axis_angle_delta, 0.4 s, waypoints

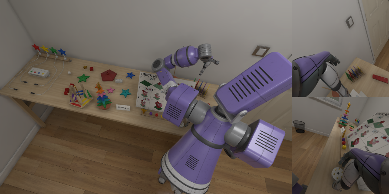R 207 173 768, -22 -3 -97, -9 100 -1, 58, tips 15 10 124, 23 83 125, 7 84 126, -10 40 66. L 439 206 1141, 0 0 -100, -100 0 0, 96, tips 15 12 123, 21 -106 124, 4 -106 125, -13 -107 122. Base. Camera -447 62 1909, 49 33 -80, 58 -81 2

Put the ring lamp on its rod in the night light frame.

right position: 0.0 0.0 -1.2; rotation: 0.36 0.51 0.78 0.5; thumb: 0.0 -0.1 0.0; index: 0.1 0.1 0.0; middle: 0.0 0.0 0.0; ring: 0.0 0.0 0.0
left position: 0.0 0.0 -0.1; rotation: 0.56 -0.77 -0.30 0.1
base: 0.0 0.0 0.0
